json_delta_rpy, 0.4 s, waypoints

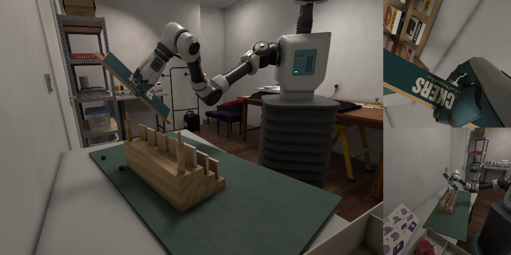R 430 -626 323, -31 -79 -52, 84 3 -55, 32, tips 15 15 124, 15 79 125, 7 45 63, -10 42 56, -22 41 51. Base. Camera 1102 -246 387, -92 -26 -29, -26 96 -4

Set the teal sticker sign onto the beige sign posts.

{"arm": {"position": {"x": 33.6, "y": 24.5, "z": -6.2}, "rotation": {"roll": 1.3, "pitch": 15.7, "yaw": 24.7}, "grip": 0.18, "thumb": {"thumb_x": 1.0, "thumb_y": 21.4, "thumb_z": -4.0}, "index": {"index_x": 2.3, "index_y": -21.7, "index_z": -4.0}, "middle": {"middle_x": 0.0, "middle_y": -0.7, "middle_z": 0.5}, "ring": {"ring_x": -0.2, "ring_y": -0.2, "ring_z": 0.0}, "little": {"little_x": 0.6, "little_y": -0.4, "little_z": 0.2}}, "base": {"forward": 0.1, "left": -0.1, "turn_left": 0.0}}
